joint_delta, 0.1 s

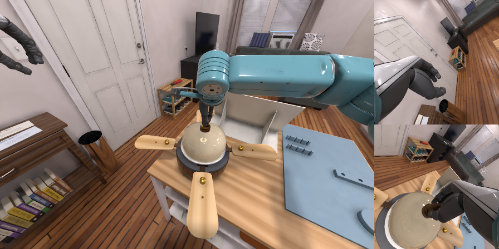R joints 117 21 -95 102 70 -92 97, 539 -67 265, -1 1 -100, 96 -29 -1, 17, tips 15 31 124, 21 63 126, 3 63 125. L joints 142 75 -90 109 80 -79 36, 507 388 466, 34 1 -94, -94 -5 -34, 26, tips 15 -26 124, 21 -68 125, 5 -68 125. Torso joints 258. Base. Head 0 39. Camera 174 0 543, 78 0 -63, 0 -100 0

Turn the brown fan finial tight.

R522406464396570383711485t501512497i499491497m500496499 L501500501500501499500499t500500500i500499500m500501500 B500500500 E500500
